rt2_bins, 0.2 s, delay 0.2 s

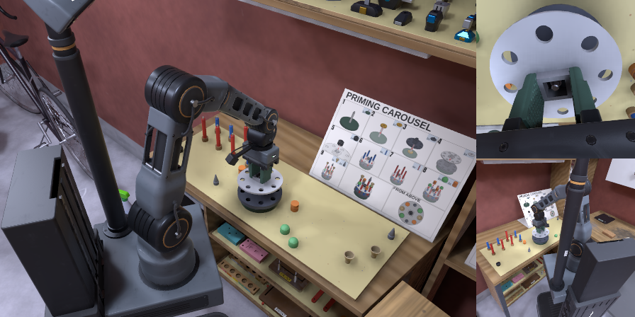R 364 181 109, -3 -11 -99, -52 85 -8, 31. Base. Camera 79 -675 922, 19 74 -64, 97 -26 -2

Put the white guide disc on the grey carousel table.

0 128 128 125 137 126 128 207 128 128 128
